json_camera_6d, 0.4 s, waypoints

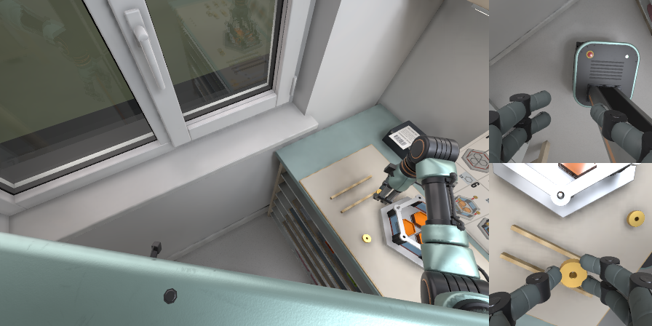R 442 93 748, 0 51 86, -53 73 -44, 17, tips 0 -17 145, 12 17 147, -12 18 146. L -225 330 641, 0 52 86, 99 13 -8, 38, tips 0 28 146, 12 -27 147, -12 -27 147. Base. Camera 826, 0 -52 -86
{"right": {"position": [0.442, 0.093, 0.748], "rotation": [0.849, 0.454, -0.268, -0.528, 0.727, -0.439], "gripper": 0.017, "thumb": [0.000, -0.017, 0.145], "index": [0.012, 0.017, 0.147], "middle": [-0.012, 0.018, 0.146]}, "left": {"position": [-0.225, 0.330, 0.641], "rotation": [0.152, -0.847, 0.510, 0.988, 0.130, -0.077], "gripper": 0.038, "thumb": [0.000, 0.028, 0.146], "index": [0.012, -0.027, 0.147], "middle": [-0.012, -0.027, 0.147]}, "base": [0.000, 0.000, 0.000]}

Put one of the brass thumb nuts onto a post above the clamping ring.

{"right": {"position": [0.510, 0.126, 0.741], "rotation": [0.893, 0.387, -0.229, -0.449, 0.765, -0.461], "gripper": 0.002, "thumb": [0.000, -0.005, 0.140], "index": [0.012, 0.006, 0.143], "middle": [-0.012, 0.010, 0.143]}, "left": {"position": [-0.225, 0.330, 0.641], "rotation": [0.152, -0.847, 0.510, 0.988, 0.130, -0.077], "gripper": 0.038, "thumb": [0.000, 0.028, 0.146], "index": [0.012, -0.027, 0.147], "middle": [-0.012, -0.027, 0.147]}, "base": [0.000, 0.000, 0.000]}
